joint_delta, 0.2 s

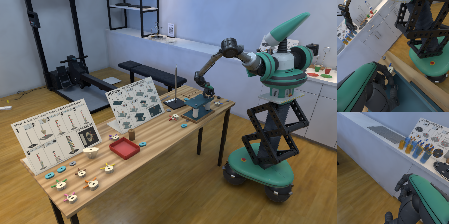R joints 114 78 -116 115 -134 63 -71, 547 -362 169, 27 22 -94, 64 -77 1, 34, tips 16 13 110, 15 80 110, 6 44 74, -10 40 66, -21 39 60. L joints 5 126 -44 109 -10 56 48, 289 431 123, 1 0 -100, -2 100 0, 0, tips 18 -36 106, 20 -59 107, 6 -43 68, -10 -40 60, -21 -39 54. Torso joints 213. Base. Camera -1009 1512 940, 76 -43 -49, -49 -87 1

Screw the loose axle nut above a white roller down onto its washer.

R502502501503501502499501t500500500i500500500m500500500r500500499l500500499 L442490574472432570436500t501501499i498499499m500500502r500500501l500500501 T499 B500500500
